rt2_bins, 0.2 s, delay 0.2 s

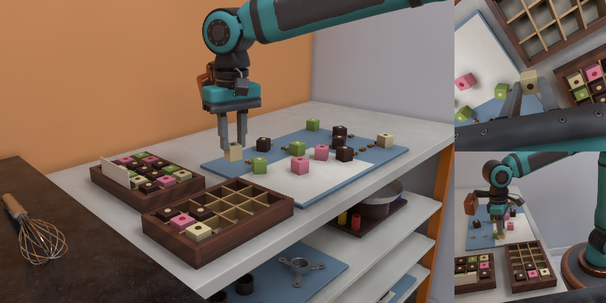R 604 368 111, 1 -1 -100, 1 100 -1, 29. Camera -91 720 371, 85 -41 -34, -45 -89 -3

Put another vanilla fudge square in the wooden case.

0 109 158 126 128 128 146 192
